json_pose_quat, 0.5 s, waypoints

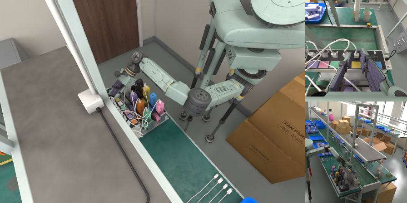R 309 -682 224, 46 -56 -69, -76 -65 3, 24. Base. Camera 831 -431 928, -57 -4 -82, -8 100 0
{"arm": {"position": [0.309, -0.682, 0.224], "rotation": [0.175, 0.837, -0.379, 0.354], "gripper": 0.024}, "base": [0.000, 0.000, 0.000]}

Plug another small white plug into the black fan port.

{"arm": {"position": [0.326, -0.603, 0.288], "rotation": [0.153, 0.853, -0.388, 0.313], "gripper": 0.016}}
